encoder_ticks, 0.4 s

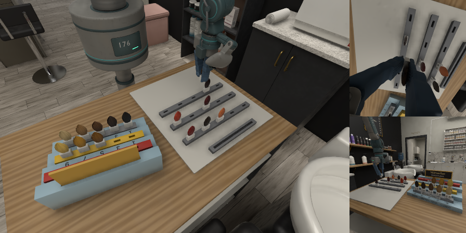R joints -13 47 102 0 31 107, 572 120 129, 0 0 -100, 100 -8 0, 11. Torso joints 382. Base. Camera 953 -311 551, -52 40 -76, 59 80 2
1906,2579,3208,2048,2405,3268,11,382,0,0,2048

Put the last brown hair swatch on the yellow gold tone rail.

2025,2579,3215,2042,2400,3185,8,382,0,0,2048
